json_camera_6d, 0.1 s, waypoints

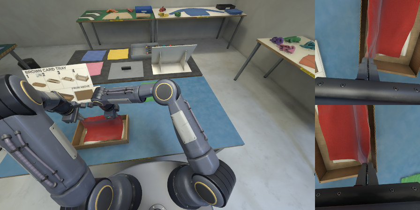R -267 64 716, -3 46 89, -13 -88 45, 2. L -472 83 699, -3 46 89, 12 88 -45, 2. Base. Camera 735, 0 -62 -78
{"right": {"position": [-0.267, 0.064, 0.716], "rotation": [-0.991, 0.101, -0.086, -0.129, -0.882, 0.453], "gripper": 0.002}, "left": {"position": [-0.472, 0.083, 0.699], "rotation": [0.992, -0.095, 0.077, 0.120, 0.883, -0.453], "gripper": 0.002}, "base": [0.000, 0.000, 0.000]}

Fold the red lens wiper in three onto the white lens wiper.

{"right": {"position": [-0.268, 0.062, 0.726], "rotation": [-0.991, 0.103, -0.083, -0.129, -0.889, 0.439], "gripper": 0.000}, "left": {"position": [-0.473, 0.081, 0.709], "rotation": [0.993, -0.095, 0.075, 0.118, 0.889, -0.442], "gripper": 0.001}, "base": [0.000, 0.000, 0.000]}
